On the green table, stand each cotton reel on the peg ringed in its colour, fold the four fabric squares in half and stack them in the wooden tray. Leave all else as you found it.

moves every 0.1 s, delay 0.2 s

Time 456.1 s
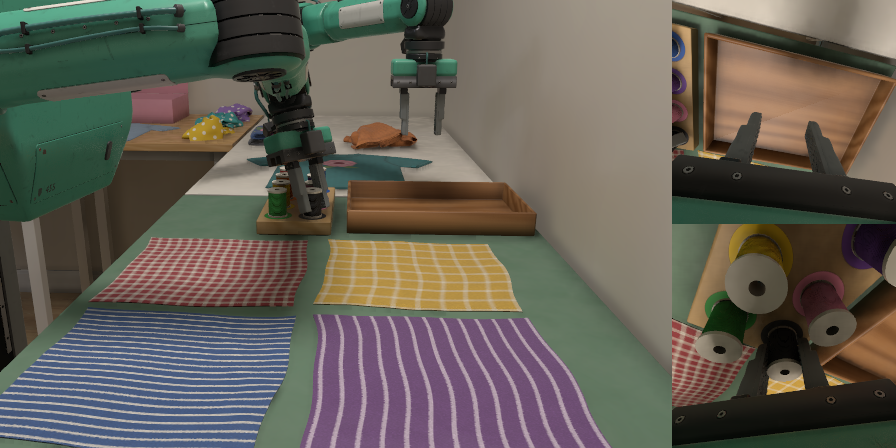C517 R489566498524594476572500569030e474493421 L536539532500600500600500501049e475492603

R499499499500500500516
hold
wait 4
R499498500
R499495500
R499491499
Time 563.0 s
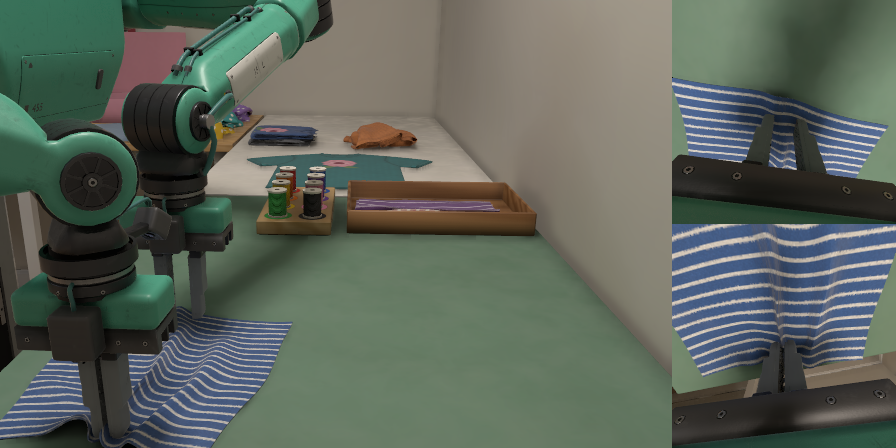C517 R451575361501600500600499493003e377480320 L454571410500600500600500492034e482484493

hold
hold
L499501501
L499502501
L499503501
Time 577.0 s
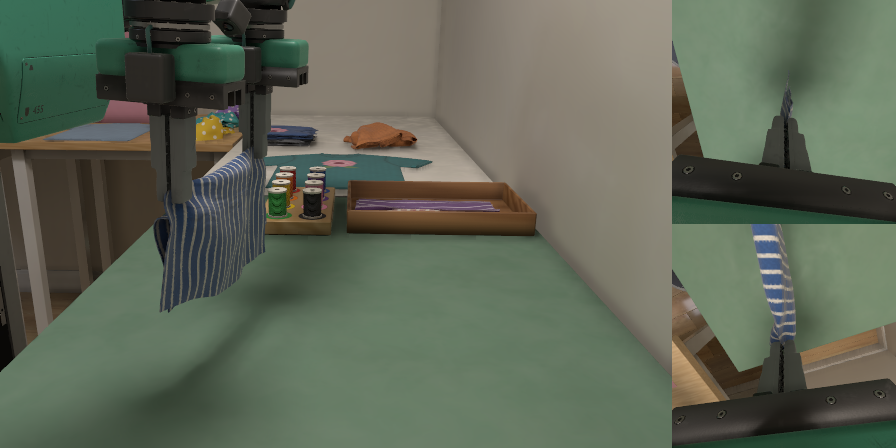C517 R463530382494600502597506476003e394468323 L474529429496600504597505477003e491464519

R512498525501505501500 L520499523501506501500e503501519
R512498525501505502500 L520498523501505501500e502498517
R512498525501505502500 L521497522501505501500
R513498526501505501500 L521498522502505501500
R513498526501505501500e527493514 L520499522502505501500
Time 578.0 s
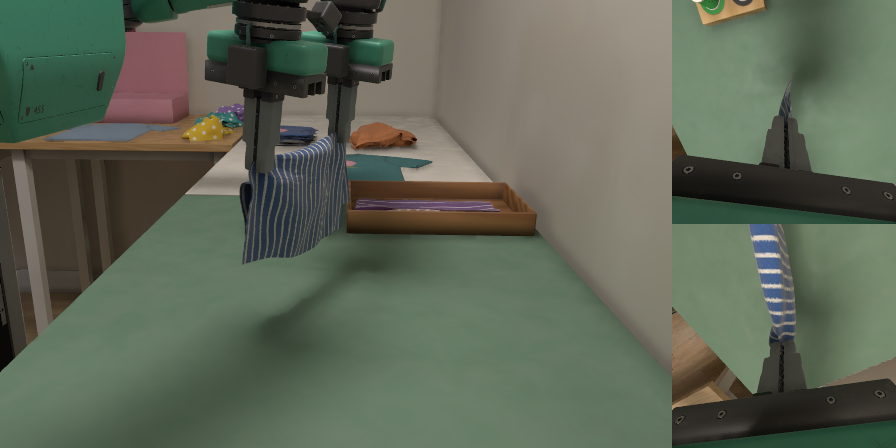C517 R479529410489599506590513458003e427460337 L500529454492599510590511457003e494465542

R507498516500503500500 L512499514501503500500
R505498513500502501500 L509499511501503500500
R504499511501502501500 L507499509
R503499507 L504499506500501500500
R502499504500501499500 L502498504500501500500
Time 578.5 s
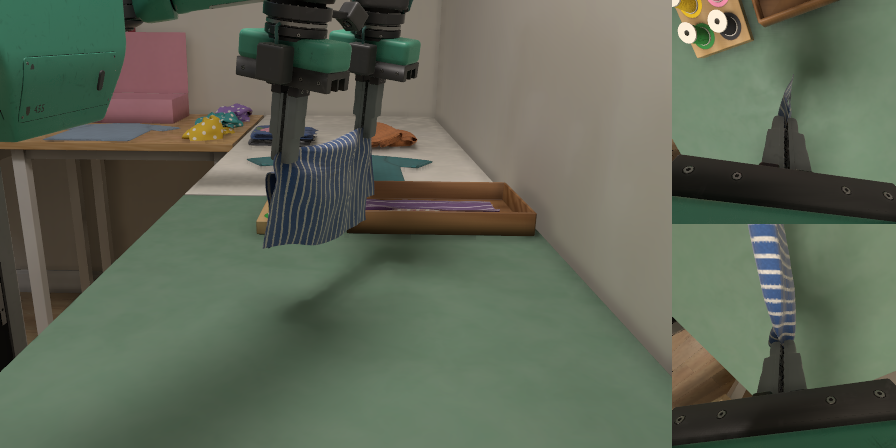C517 R483529418488599508587514453003e434459341 L507528461492599513587513452003e494465546

hold
L500499501
hold
hold
hold
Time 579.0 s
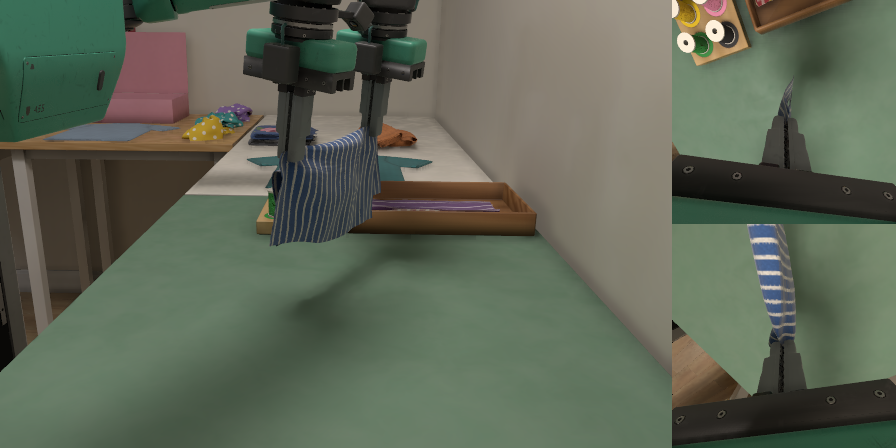C517 R484529420488599509586514451003e435459342 L509528463492599513586514451003e494465547

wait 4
R501499501 L500499502
R503499501499499500500 L502499502499499499500
R508500501499498499500 L505500503498497499500
R513500500499497498500 L507501503498496498500
R517501500498495497500 L510501503498495497500
R521501500497494496500 L512501504498494496500
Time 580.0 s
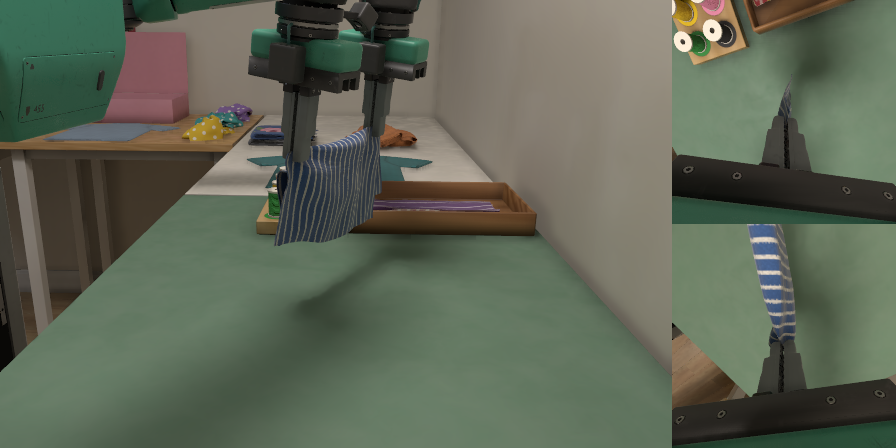C517 R486529420489599508587513453003e436459343 L510528463492599512587512453003e494466548

R526502499497493495500 L515502505497493495500
R530502499498492494500 L518503505496492495500e499499507
R533502500498491494500e514500513 L519503505496492495500e499500506
R533502500497491493500 L519502505497491494500
R533502500497492493500 L519502505497491494500
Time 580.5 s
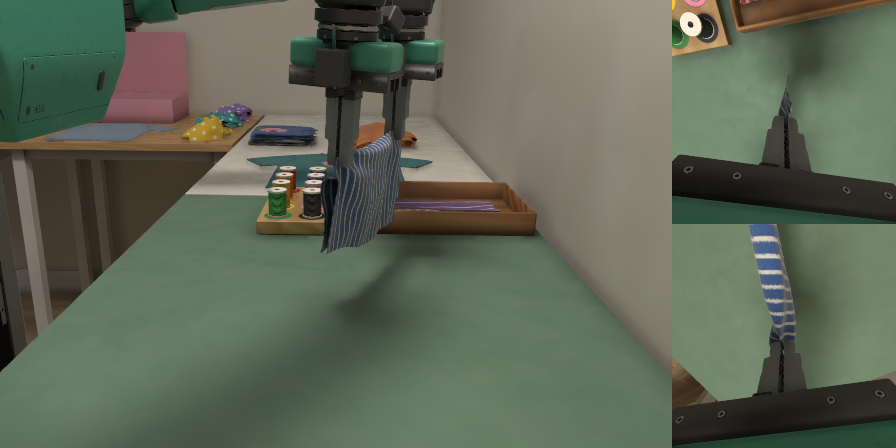C517 R500531419496600503593505463003e442460348 L518530465498600506593504464003e494466551

R533503500498491493500 L519502504497491493500
R534503500499491493500 L518503503497491493500
R534502500499491493500 L518503503498491494500
R534502500498491493500 L519503503498492494500
R532504501498492493500 L518503503498492493500
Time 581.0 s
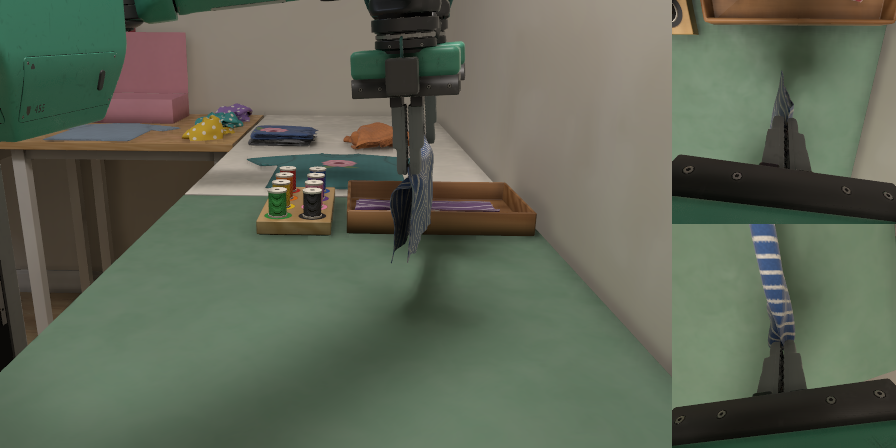C517 R521533418509600499598491482003e450462356 L530532467511599501598490482003e494467554

R531506501499493492500e510506512 L518506503498493492500
R529507500500494491500e508506510 L518508502498494491500e501502497
R523510500500496491500 L516510501499496491500
R516511501500498492500 L513510500500498492500
R510510501500499493500 L509511500500499494500
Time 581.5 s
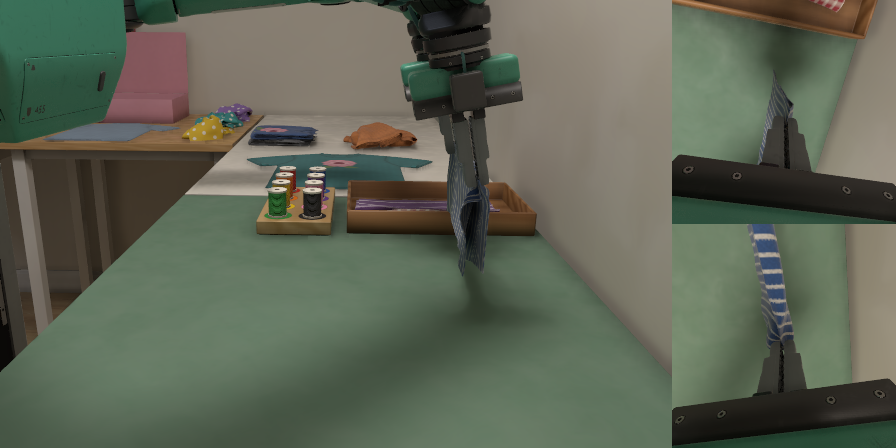C517 R539537418523597499597477496003e455465361 L541536468525597499597475496003e494468554

R507508500499500494500 L507508501500500495500
R504506500499500496500 L504505501500500496500
R502503501500500498500 L502503501499500497500
hold
R499499500500500499500
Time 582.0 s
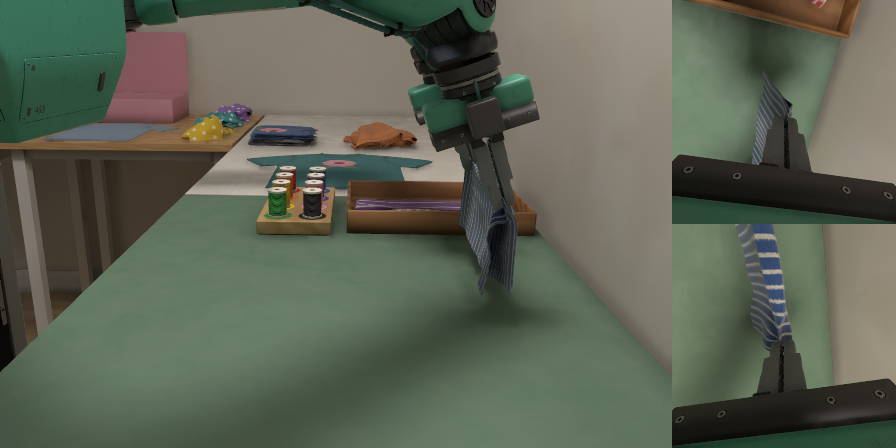C517 R544542418533595498594467497003e455467362 L546541467533594499594467497003e495470554

R498499500 L498499500
R497500500500500499500 L497500500500500499500
R496502500500500498500 L496502500500500498500
R494503500500500498500 L494503501500500498500
R492504501500500497500 L492505501500500497500
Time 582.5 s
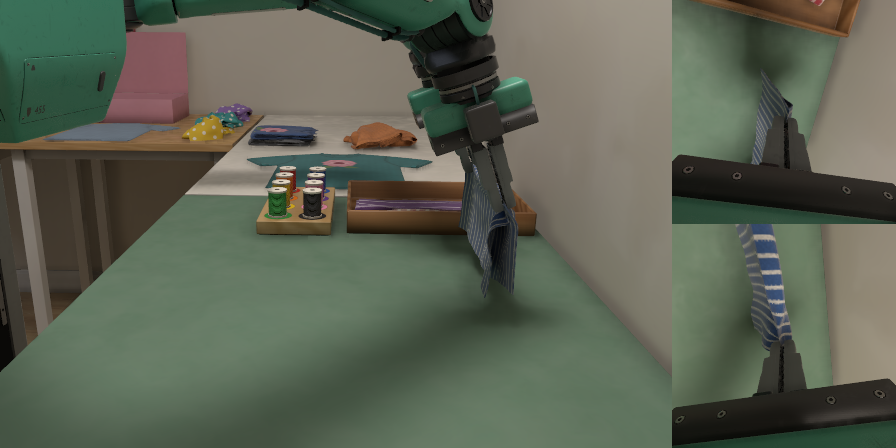C517 R544543418535594499594465497003e455468361 L546542467535594499594465497003e495471554

R491506501500500496500 L491506501500500496500
R489508501500500496500 L489507501500500496500
R487509500500500496500 L486509501500500496500
R485509500500500496500 L485510501500500496500
R484509501499500496500 L485510501500500496500e500501500
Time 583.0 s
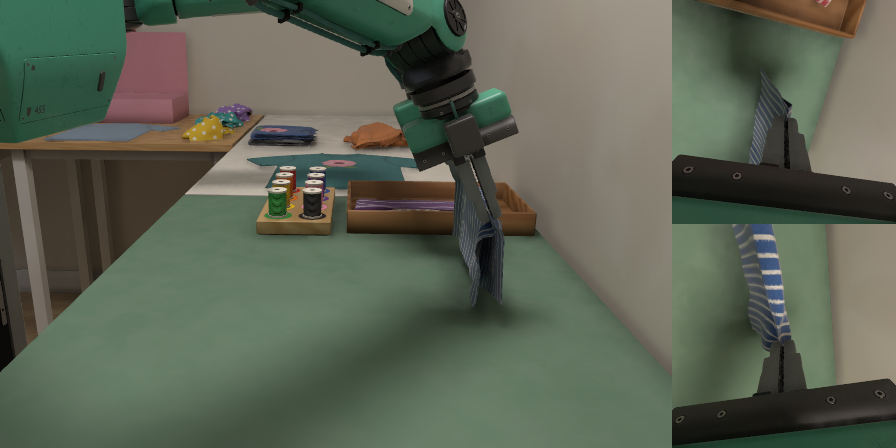C517 R540546418540592499592460497003e453469358 L542545467540591499591460497003e494471556

R485509501499500496500 L484509500500500497500
R485510501500500497500 L484509500500500497500
R484511500500500497500 L485511501500500497500
R484511500500500497500 L485511501500500497500
R485510501500500497500 L485511501500500497500
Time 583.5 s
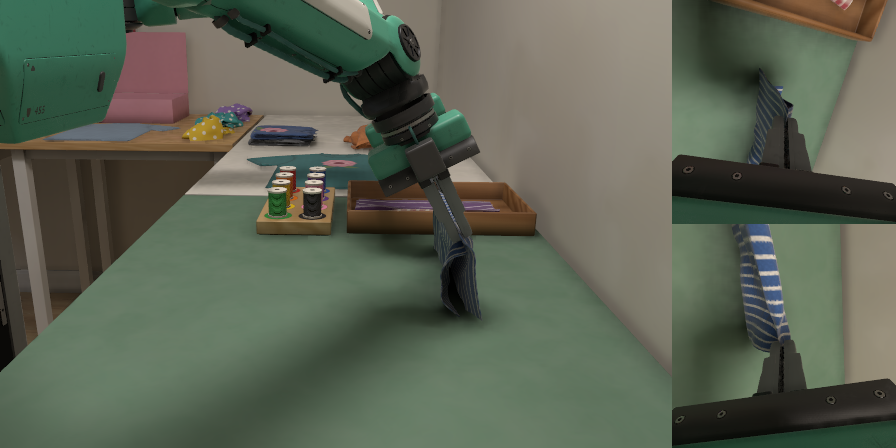C517 R532552419546589499589454497003e449471353 L533551468547588498588453497003e494473556

R486510501500500497500 L485510501500500497500
R486512501500500497500e497506496 L485511501500500497500
R485512501500500497500 L485512501500500497500
R485511500499500497500 L485512501500500497500
R486512500499500498500 L485512500500500497500
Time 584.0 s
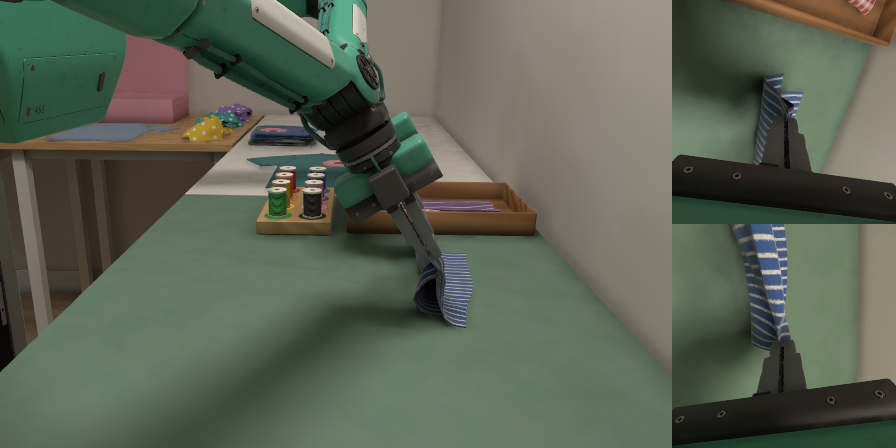C517 R524558419551586499586449497003e446475349 L525558468552586498586448497003e495476556

R486512501500500498500 L486512500500500497500
R486512501500500497500 L486512501500500498500
R486512501500500497500 L486511501500500498500
R487511500 L486510501500500498500
R487509500500500499500 L487509501
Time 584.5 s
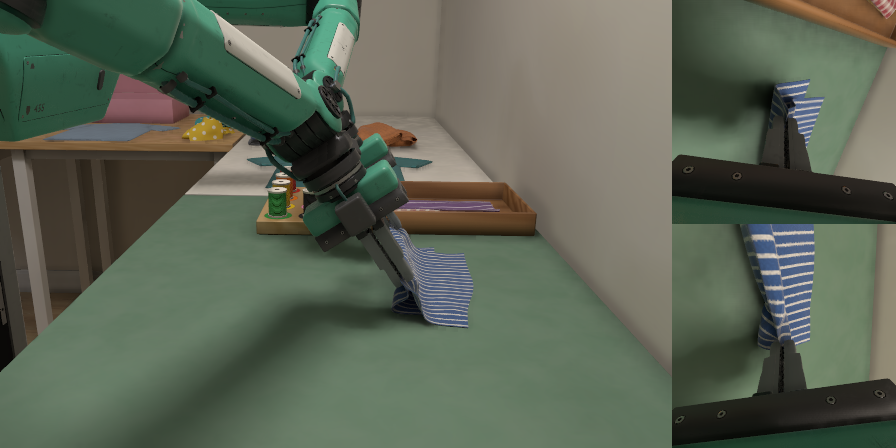C517 R515566419556583498583444498003e443482346 L517565468556583498583444497003e495482554

R489507501 L489508501e500505496
R491505501 L491506501e500503494
R493504501 L493504501
R495502501 L495502501
R497501501 L497500501
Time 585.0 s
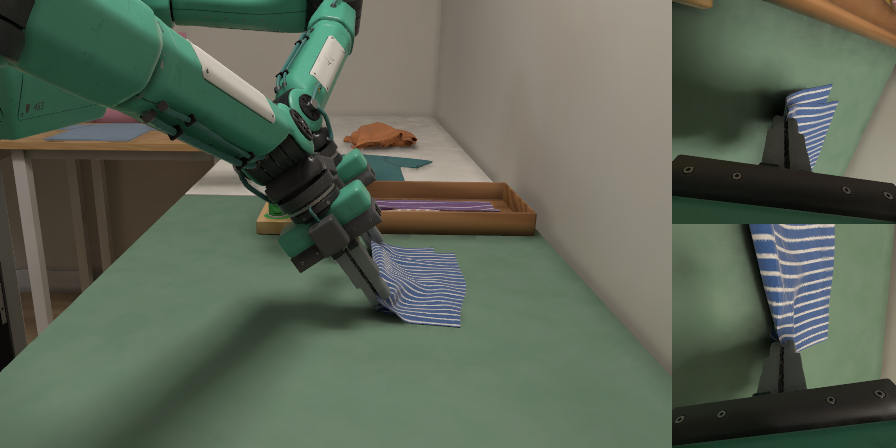C517 R510571419557582499582443497003e441485345 L512570468557582498582443497003e495484552

hold
R499499500 L499499500
hold
hold
R499499501500500500516 L499499501500500499516
hold
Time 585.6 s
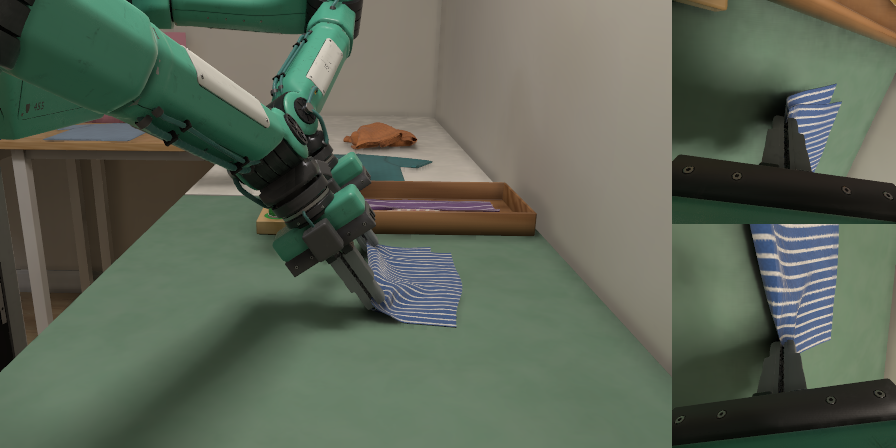C517 R509572419557582499582443497003e441485345 L510571468557582498582443497003e495485552

hold
hold
hold
hold
hold
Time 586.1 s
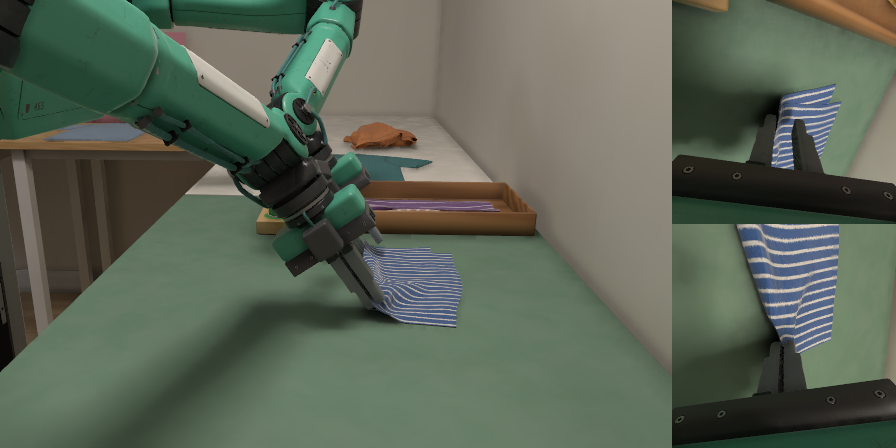C517 R509572419556583499582443497010e441485345 L510571468558582498582442497019e495485552

R498498501 L498499501
R496497501 L496498501
R495496500 L495497501
R494496500 L494496500
R493496501 L493495500
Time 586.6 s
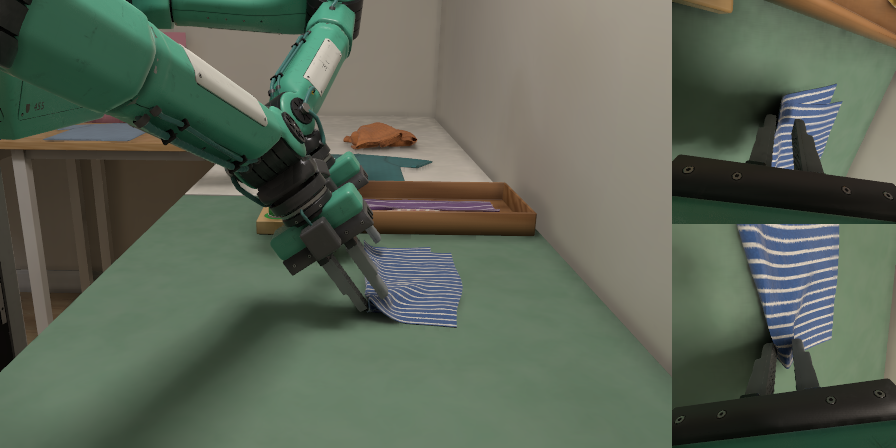C517 R508571419557582499582443497019e441485344 L509570468558582498582442497019e495485552

R493495501 L493494501
R493492501 L493493501
R493490501500500500505 L493491501500500501506
R495487501499500501500e501490500 L494487501500500502500
R496485501499500504506e503484501 L496485501500500504507e501489503
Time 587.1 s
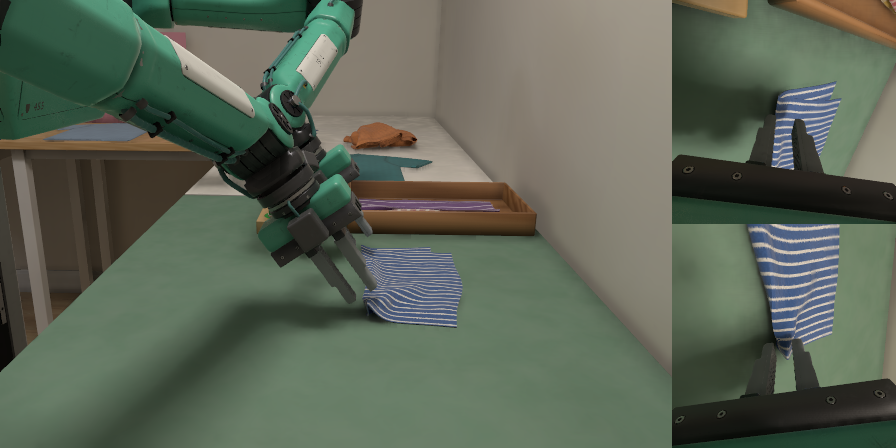C517 R504568419557582499582443497020e439484343 L506568468558582498582442497019e495484552

R498483501500500507500 L499483501500500506500
R501481501500500508506 L501481500500500508506
R504483501500500509500 L504483501500500509500
R506485501500500509504 L506486501500500509504
R507489501500500508500 L507489501500499508500
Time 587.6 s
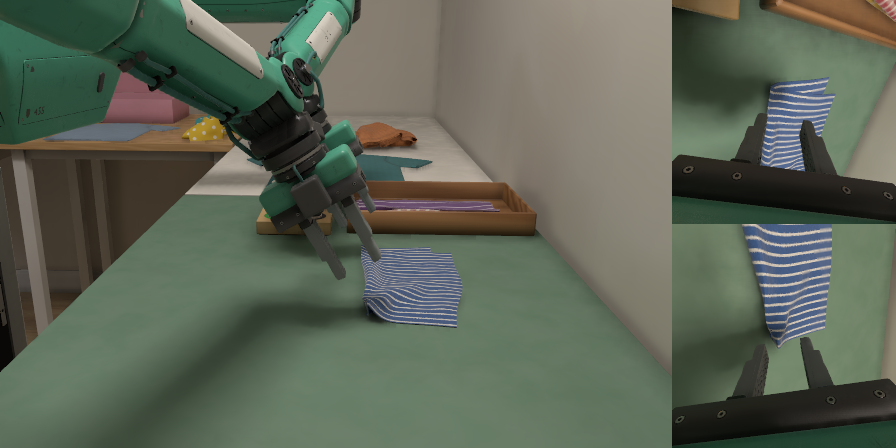C517 R504560419548588498588452498036e439477343 L505559468548588499587452497036e495478554

R506492501500500507500 L507492500500499507500
R503495501 L504496501500500504500
L501498501
R499499501500500500500
R499499500 L498499500
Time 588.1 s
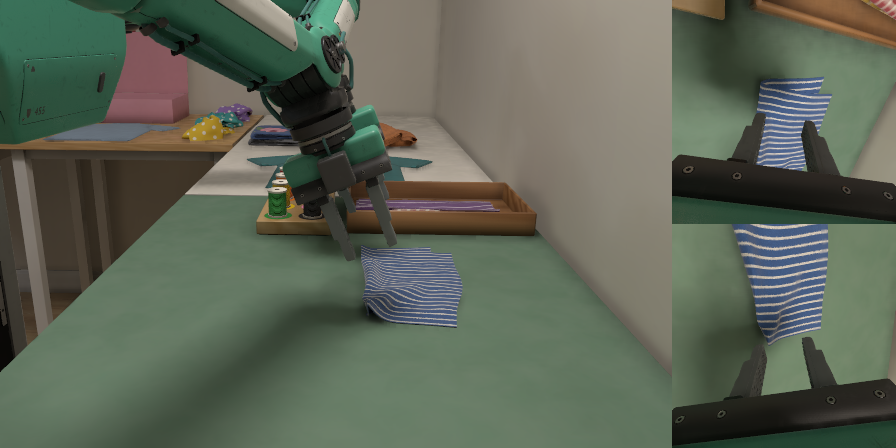C517 R507556419537593499593463497040e441471346 L509555468538593499593462497040e494475557

hold
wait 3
L500499501500499500500
R500499501500501501500 L501500501499498501500
R501500500 L501500500499497501500
R501500500500500501500 L501500500499496501500
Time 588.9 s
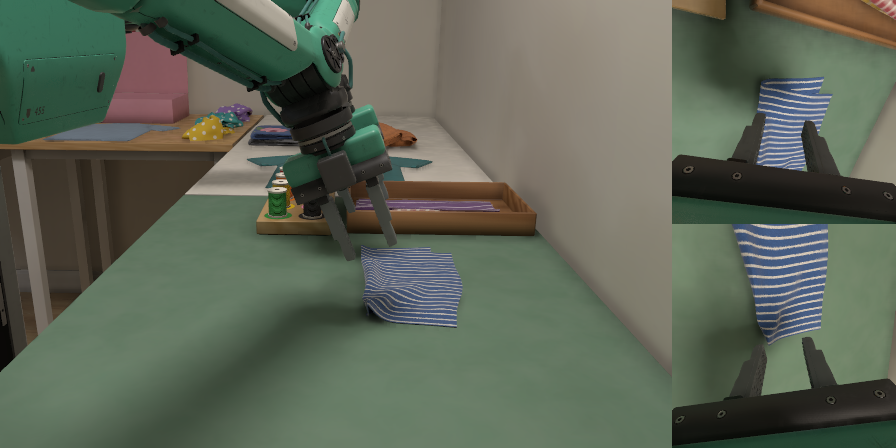C517 R507556419537593499593463497040e441471346 L509555468538593500593462498040e494475557

R501500500500500501500 L502499500499495501500
R501499500500500502500 L503499500499494501500
R502500499500501502500 L504500500499493501500
R503500499500501502500 L504501500498492502500
R502501499500501503500e505498505 L505500500498491502500
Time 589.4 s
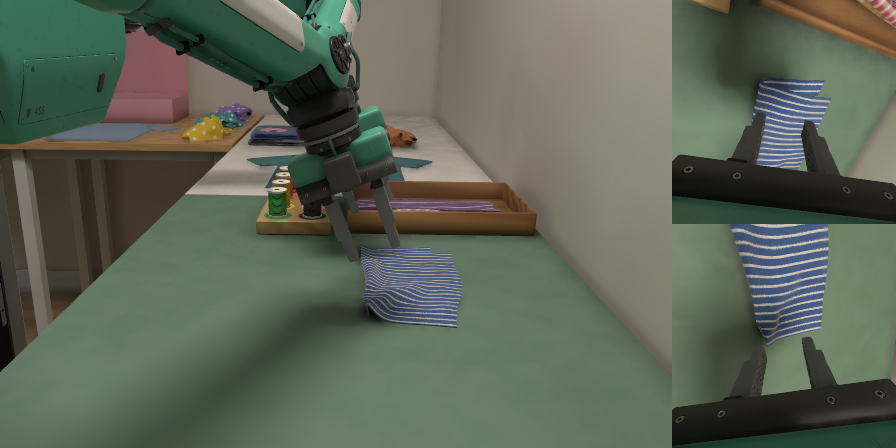C517 R508556419534594499594466496040e442471346 L510555468535594501593465506040e495476557

R503500499500501503500 L505500500498490502500
R504500499501501503500 L505501500498490503500
R504501498501501503500 L506501500498489503500
R504501498500500504500 L507501499497488502503e501504496
R503501499500500504500 L506501499497488502500e501502495
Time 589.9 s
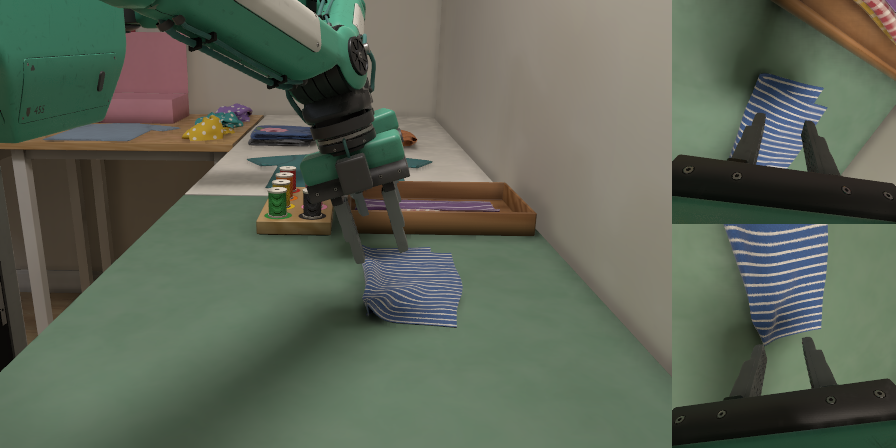C517 R510557418529596499596471494040e444471348 L513556468530595504592470524040e495479556

R503501499500501503500 L506501500498489503500
R504501498500501503500 L506501499498489503500
R504500499500501504500 L506501499498488503500
R504500498500501504500 L506500499497488503500
R503501499500501503500 L506500499497489502500
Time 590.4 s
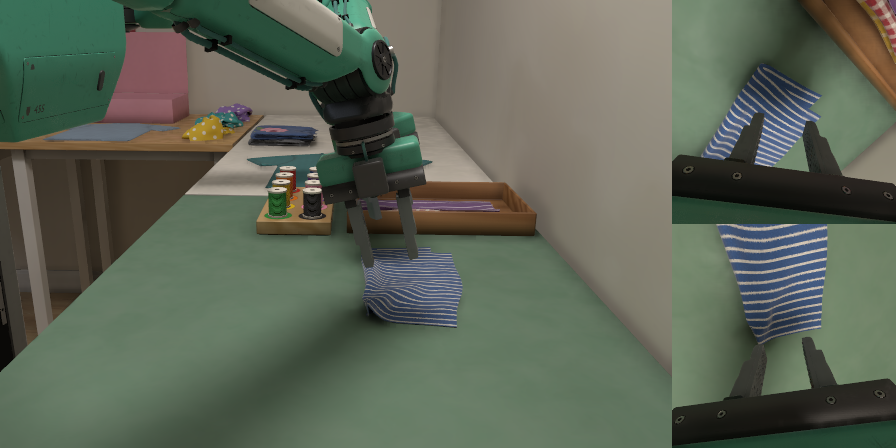C517 R513558416522597499597478493040e446471349 L518557467524597506586476545043e495481554

R503501499500501503500 L506501500498489502500
R504501499500501504500 L506501500498488503500
R504500498501501504500 L506500499498488503500
R504500498501501503500 L506501499497489503500
R504500498500501503500 L506501499497488502500
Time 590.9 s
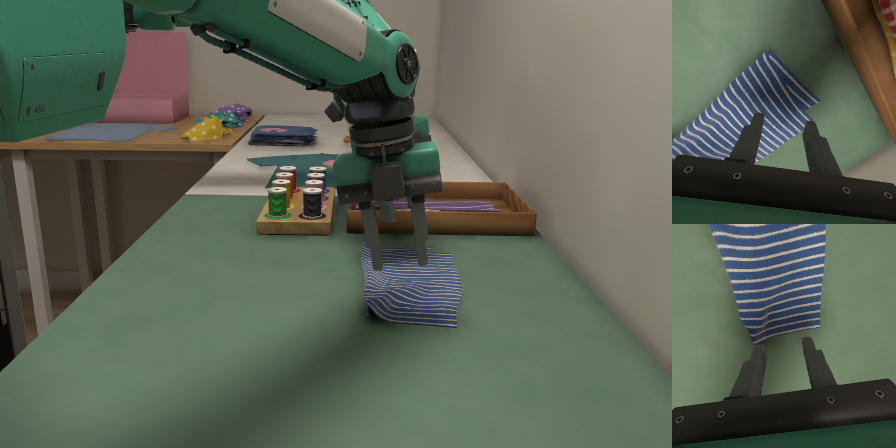C517 R516559415515599499598485491040e448472352 L521558466517598507574483565043e495484552

R504501499500501504500 L506500499498488502500
R504501499500501504500 L506500498498489503500
R503501499500501503500 L506501499498489503500e500503495
R503501498500501503500 L506501499497488502500e500503496
R504502499500501503500 L506500499497488502503e500505496
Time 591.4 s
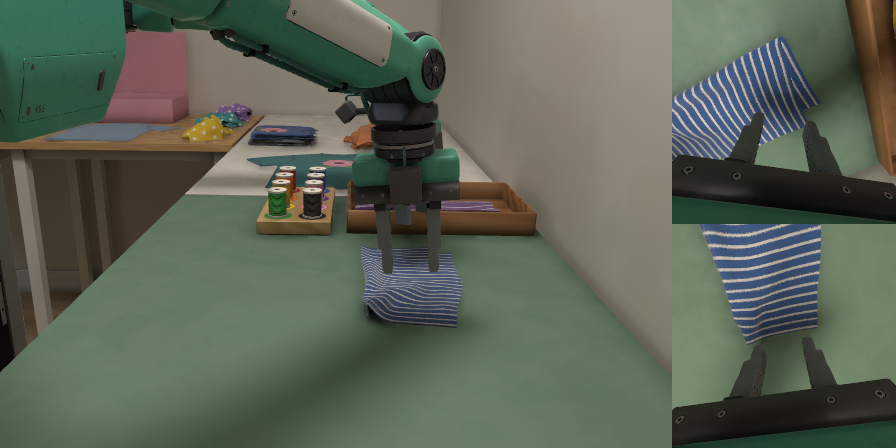C517 R518560414508600499599492489040e450473354 L525559465510599506558489580043e495487550

R504503499500501503500 L506501499498488503500e500506494
R504505499500501503500 L506500498498489503500e500505494
R504506498500501502500 L506500498498489502500e500506494
R503508499500501502500 L506502499498488502500e500505494
R502509500 L506505499498489502500
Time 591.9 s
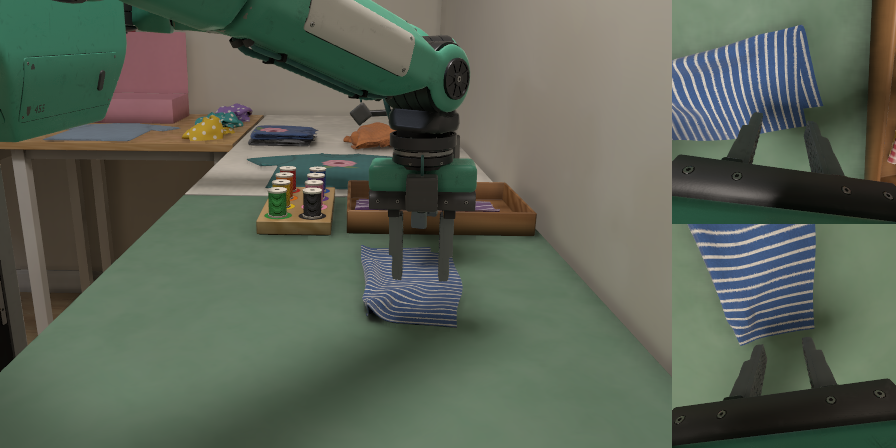C517 R521562413502600500599498487040e452475357 L529560463504600503539496592046e495488548

R502509500 L506508499498489501500
R502509500500501500500 L506510499499490501500
R502508500 L506510500500492500500
R501507500 L505510500500493500500
R500506500 L504510500499493500500
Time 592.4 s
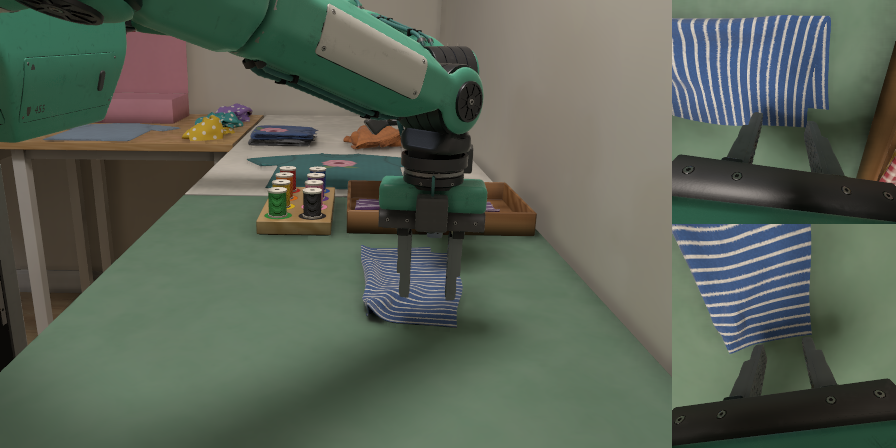C517 R523567412499600500599501486040e454479359 L533563462500600501518499598046e495491546

R500505500 L503508500499494499500
R501504501 L503506500500495499500
R500503501 L502505500500497500500
R500502501 L501504500500498500500
R499501501 L500502501500498500500
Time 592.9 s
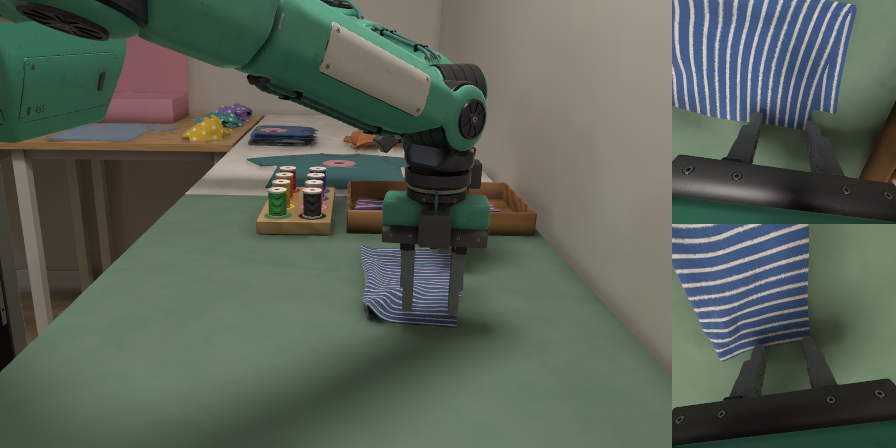C517 R524571412499600500599501485040e455481360 L536569462500600500506500600046e494495543

R499500501 L500501501
R499500500
hold
hold
hold
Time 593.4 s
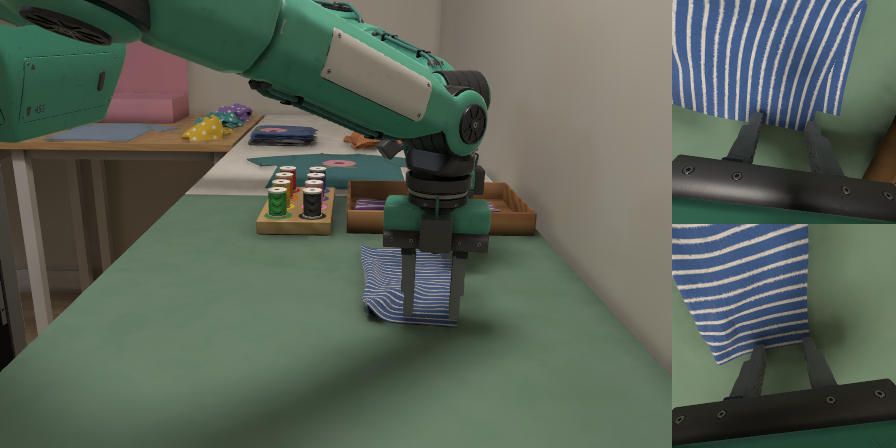C517 R524572412499600500599501485040e455482360 L537570462500600500504500600046e494496543

R499500502
R498504503
R497506503
R498506502
R499505501
R499503500500500500497
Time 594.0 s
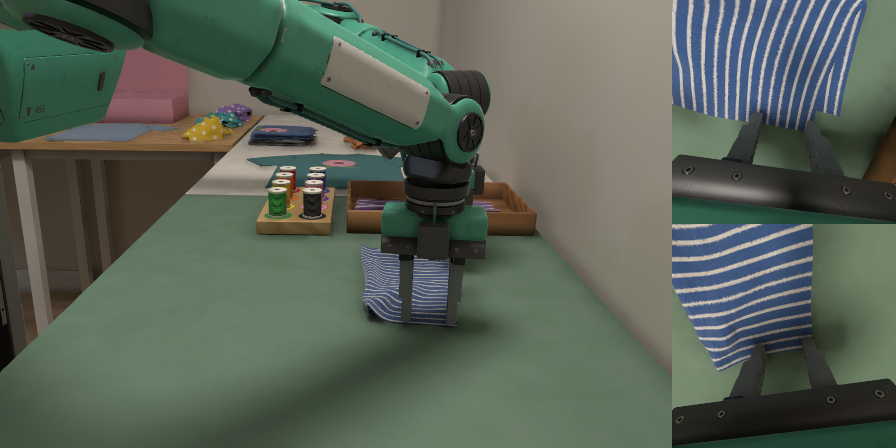C517 R523575413499600500599501485040e455483360 L537570462500600500504500600046e494496543

R499503500500500500509
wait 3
R499502500
hold
hold
R499502500500500500494
hold
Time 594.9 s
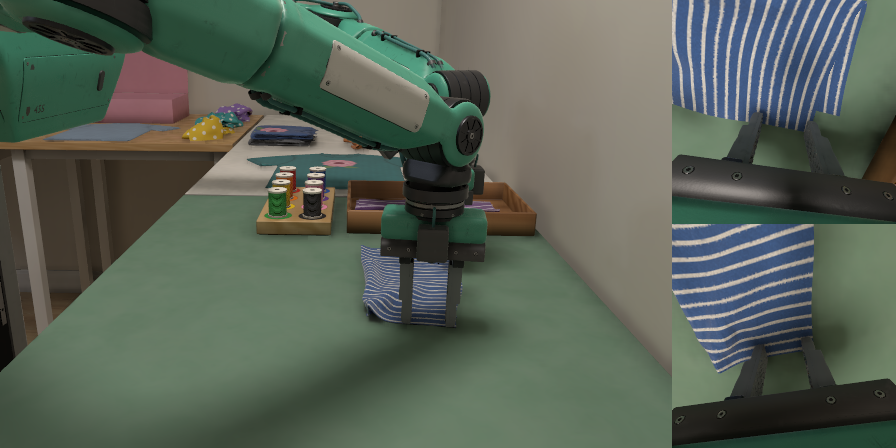C517 R524575413499600500599501485038e456483360 L537570462500600500504500600046e494496543

hold
hold
R499502500499500500490
hold
hold
hold
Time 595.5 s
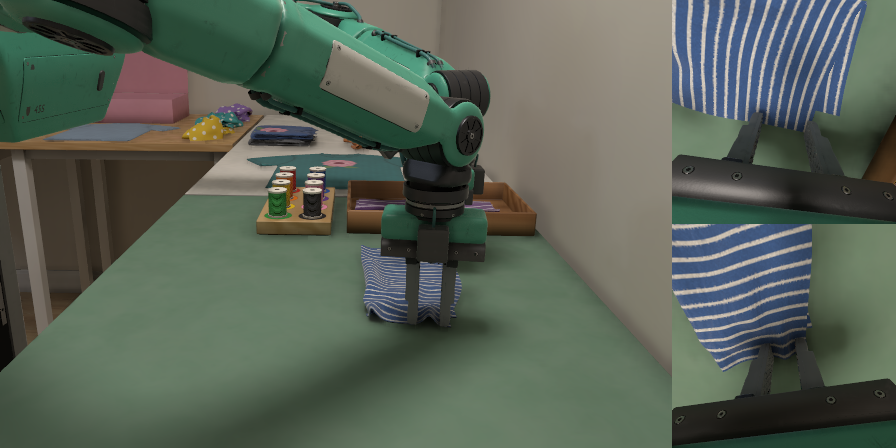C517 R524575413500600500599500485024e456483361 L537570462500600500504500600046e494496543

R499502500500500500492
hold
hold
hold
R499502500500500500492
hold
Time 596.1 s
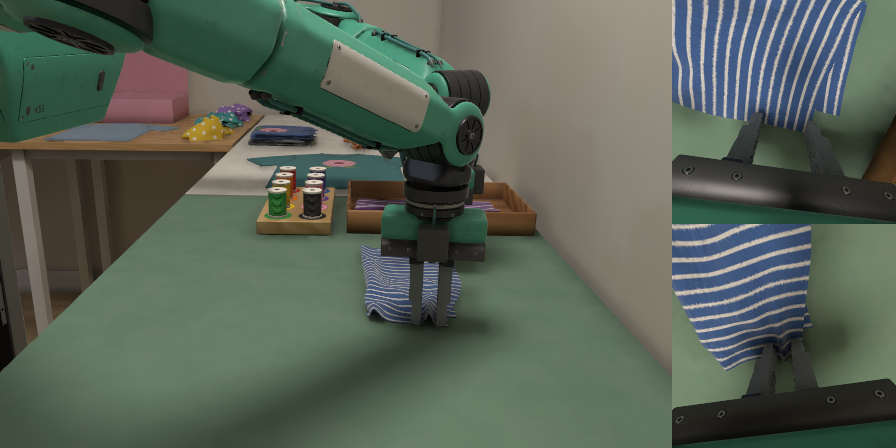C517 R524575413500600500599500485017e456483361 L537570462500600500504500600046e494496543

hold
hold
R499502500500501500495
hold
hold
hold
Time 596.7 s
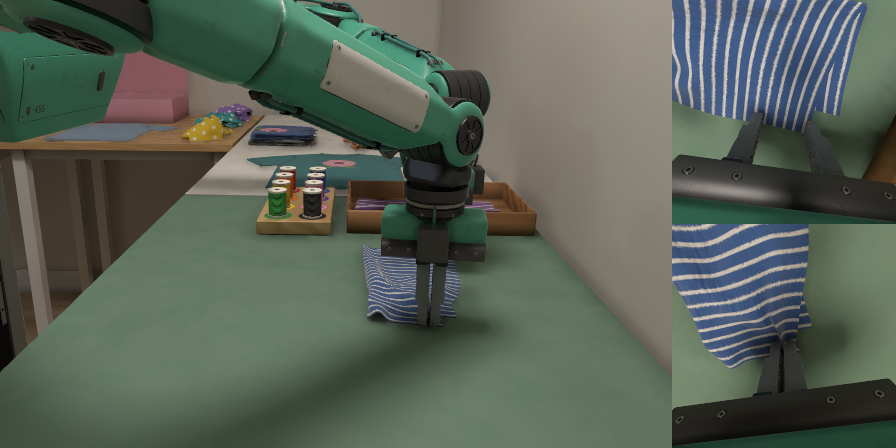C517 R524575413500600500599500485003e456483360 L537570462500600500504500600046e494496543

R499503500
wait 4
L499501500500499500495
L500504498
L500506498
L499507499
L499508500
L500507500
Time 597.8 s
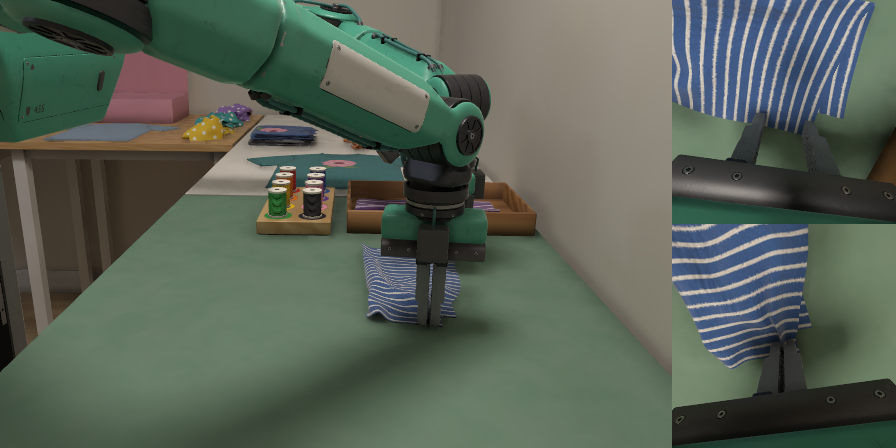C517 R524575413500600500599500485003e456483360 L537572461500600500503500600041e494497542

L500505501
R499502500 L499505501
L499504501
L499503501
hold
hold
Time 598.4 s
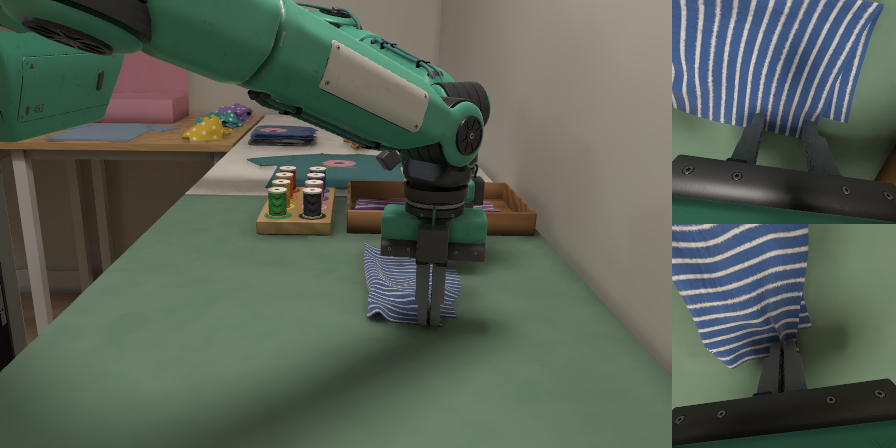C517 R524575413500600500599500485003e456483361 L537574461500600500503500600041e494498541

L499502501
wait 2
R499500500
R499497500
R500494502
R501492506
R502493509
R503496510
R503498509
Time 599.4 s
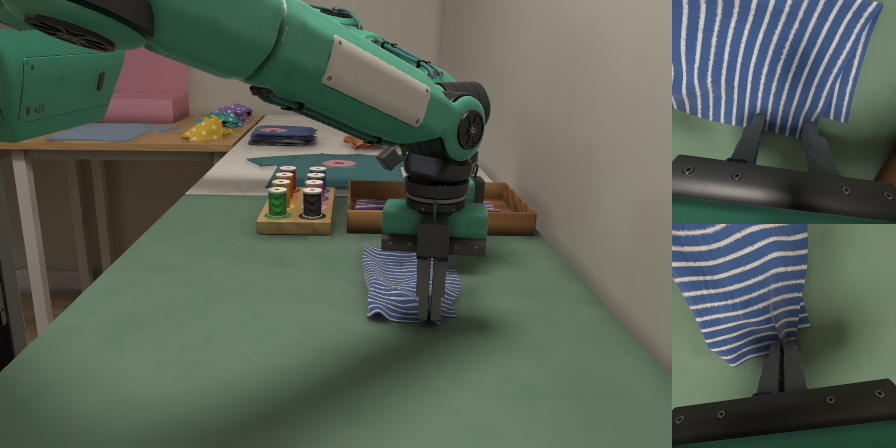C517 R524573414499600500599501485003e456482361 L537574461499600500503500600041e494498542

R502499507
R501499504
hold
hold
hold
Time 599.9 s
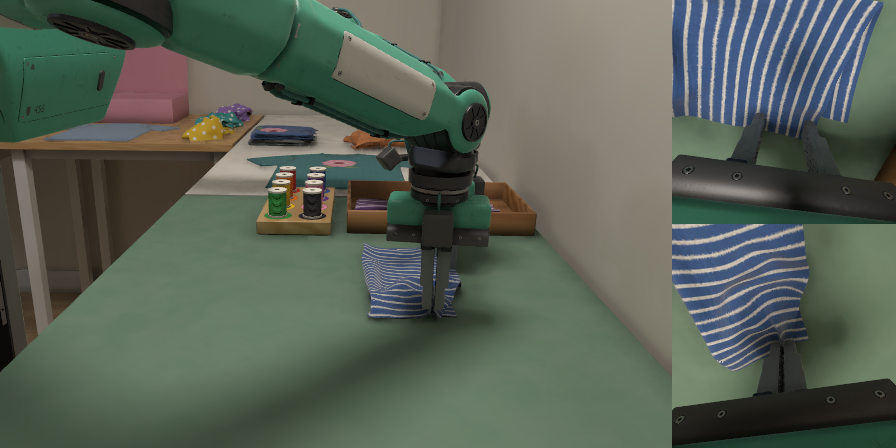C517 R526572418499600500599501485003e458482364 L537574461499600500503500600041e494498542

hold
L499502501500500500492
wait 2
L499503501
L499503501501500499490
L499502501
hold
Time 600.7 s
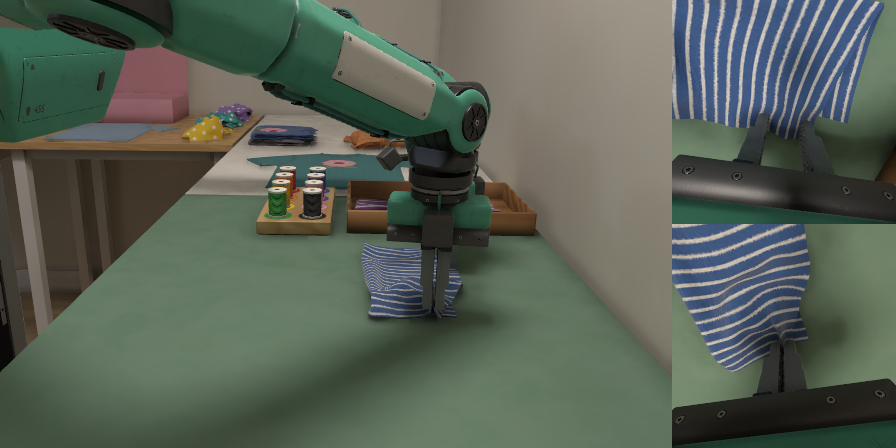C517 R526572418499600500599501485003e458482364 L537574461499600500503500600034e494498542

hold
L499503502500500500492
hold
L499502502
hold
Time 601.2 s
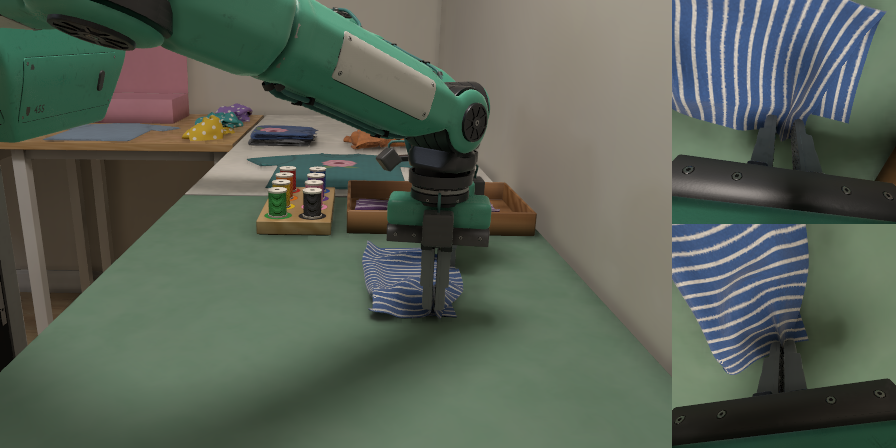C517 R526572418499600500599501485003e458482364 L537574461500600500503500600017e494498541

L499502502501500500493
hold
L499503502500500500497
hold
hold
L499502502
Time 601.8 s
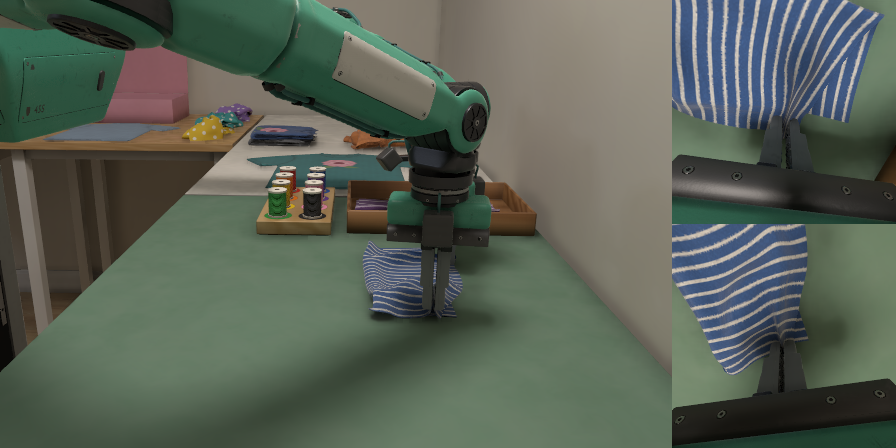C517 R526572418499600500599501485003e458482364 L537574461500600500503500600006e494498541

hold
hold
hold
L499503502
hold
hold
L499502502
hold
hold
L499503502
hold
L499502502
hold
hold
L499503502
hold
L499502502
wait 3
L499503502
hold
L499502502
hold
hold
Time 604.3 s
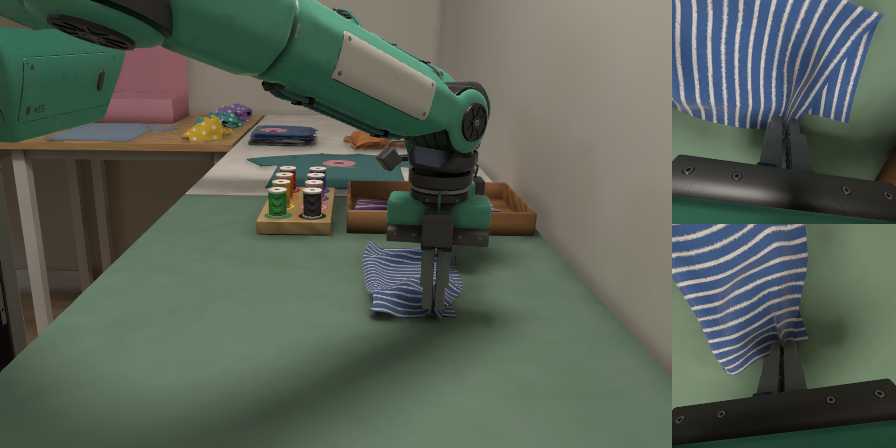C517 R526572418499600500599501485003e458482364 L537574461500600500503500600005e494499542

L499503502
hold
L499502502
hold
hold
hold
L499503502
hold
L499502502
hold
hold
L499503502
hold
L499502502
hold
hold
hold
hold
L499503502
hold
hold
L499502502
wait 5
L499503502501500500497
hold
